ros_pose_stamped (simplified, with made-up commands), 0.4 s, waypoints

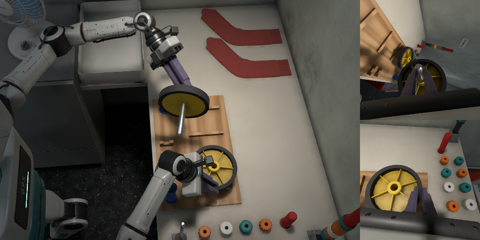R 679 17 82, 54 -6 -84, -15 -99 -3, 13. L 622 290 257, 44 -80 -40, 53 -13 84, 18. Base. Camera 478 -386 1303, 9 48 -87, 99 -13 3
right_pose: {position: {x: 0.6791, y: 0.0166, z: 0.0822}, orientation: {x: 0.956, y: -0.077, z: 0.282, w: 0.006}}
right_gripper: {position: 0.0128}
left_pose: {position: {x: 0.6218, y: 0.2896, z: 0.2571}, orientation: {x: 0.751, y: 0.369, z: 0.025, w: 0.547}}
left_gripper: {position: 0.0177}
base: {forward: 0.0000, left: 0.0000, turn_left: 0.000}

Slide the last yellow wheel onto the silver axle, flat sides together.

right_pose: {position: {x: 0.6540, y: -0.0123, z: 0.1741}, orientation: {x: 0.955, y: -0.198, z: 0.206, w: -0.080}}
right_gripper: {position: 0.0000}
left_pose: {position: {x: 0.6211, y: 0.2895, z: 0.2585}, orientation: {x: 0.749, y: 0.370, z: 0.024, w: 0.550}}
left_gripper: {position: 0.0002}
base: {forward: -0.0002, left: 0.0000, turn_left: 0.000}
